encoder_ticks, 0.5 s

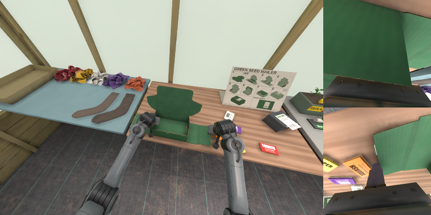R joints 24 5 3 92 -19 -94 23, 626 -302 32, 39 -11 -91, 17 98 -5, 0. L joints 35 -1 -20 74 -13 -71 26, 709 80 24, 58 -9 -81, 14 99 -1, 7. Torso joints 319. Base. Camera 240 4 672, 68 4 -74, 6 -100 0
2327,2109,2087,3099,1835,982,2307,0,2445,2040,1824,2886,1901,1238,2338,7,319,0,0,2048

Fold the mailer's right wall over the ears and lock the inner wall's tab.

2382,2004,2145,3101,1850,906,2274,0,2432,2048,1806,2885,1910,1254,2342,0,318,0,0,2048
